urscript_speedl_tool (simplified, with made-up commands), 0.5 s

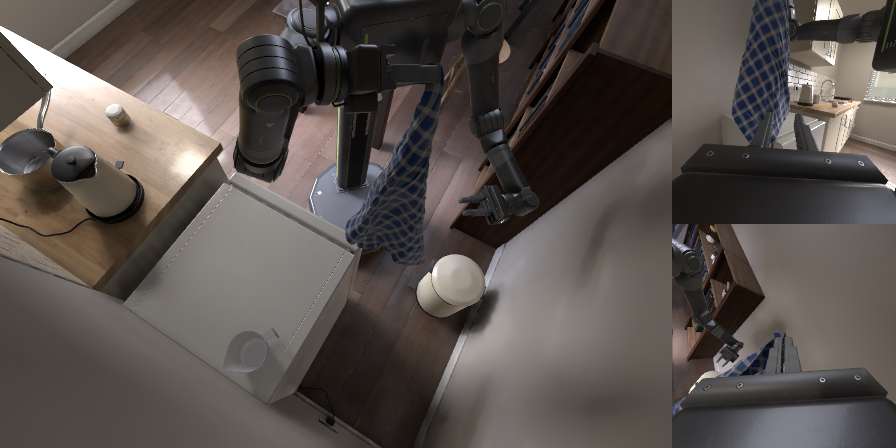R 124 344 368, 95 21 24, 32 -75 -58, 2. L 394 915 459, -96 -21 -16, -17 0 99, 29. Camera 1103, 1 92 40, 100 -1 0

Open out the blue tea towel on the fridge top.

right: speedl(in_tool([0.000, -0.003, -0.001, 0.00, 0.00, 0.00]), a=5)
right: rq_move(255)
left: speedl(in_tool([0.002, 0.001, 0.000, 0.00, 0.00, 0.00]), a=5)
left: rq_move(187)
